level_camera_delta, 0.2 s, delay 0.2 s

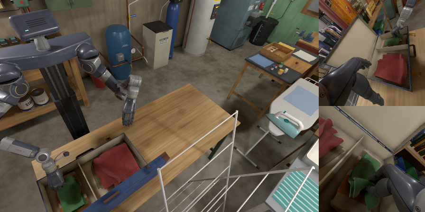R -494 1148 356, 0 100 0, 55 0 -84, 4, tips 15 33 125, 22 52 126, 1 52 126, -12 47 122, -28 49 109. L -128 853 681, 0 100 0, 20 0 98, 96, tips 15 13 123, 21 -106 124, 4 -107 125, -12 -107 122, -28 -104 102. Base. Camera 1235, 6 73 68, 100 -9 0

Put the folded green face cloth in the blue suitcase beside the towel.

R507482492500498500496t505544477i496475487m503487493r500500500l500500500 L500500500t500500501i500499500m500500499l500500500 B500500500
